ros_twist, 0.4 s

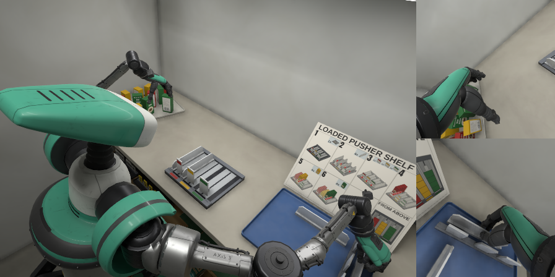R 592 -592 50, 0 1 -100, 10 -100 -1, 0, tips 15 39 124, 24 53 125, 6 54 125, -10 40 61, -21 39 55. L 481 377 228, 0 0 -100, -100 0 0, 96, tips 15 12 123, 21 -106 124, 4 -106 125, -13 -107 122, -28 -104 102. Base. Camera -44 -524 772, 55 58 -60, 75 -65 6

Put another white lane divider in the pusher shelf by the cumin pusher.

right_twist: {linear: {x: 0.000, y: 0.002, z: 0.030}, angular: {x: 0.00, y: 0.00, z: 0.00}}
right_gripper: {position: 0.000}
right_thumb: {thumb_x: 0.000, thumb_y: 0.000, thumb_z: 0.000}
right_index: {index_x: -0.001, index_y: -0.003, index_z: 0.000}
right_middle: {middle_x: 0.000, middle_y: 0.000, middle_z: 0.000}
right_ring: {ring_x: 0.000, ring_y: 0.002, ring_z: -0.009}
right_little: {little_x: -0.001, little_y: 0.003, little_z: -0.005}
left_twist: {linear: {x: 0.000, y: 0.000, z: 0.000}, angular: {x: 0.00, y: 0.00, z: 0.00}}
left_gripper: {position: 0.096}
left_thumb: {thumb_x: 0.000, thumb_y: 0.000, thumb_z: 0.000}
left_index: {index_x: 0.000, index_y: 0.000, index_z: 0.000}
left_middle: {middle_x: 0.000, middle_y: 0.000, middle_z: 0.000}
left_ring: {ring_x: 0.000, ring_y: 0.000, ring_z: 0.000}
left_little: {little_x: 0.000, little_y: 0.000, little_z: 0.000}
cmd_vel: {linear: {x: 0.000, y: 0.000}, angular: {z: 0.000}}
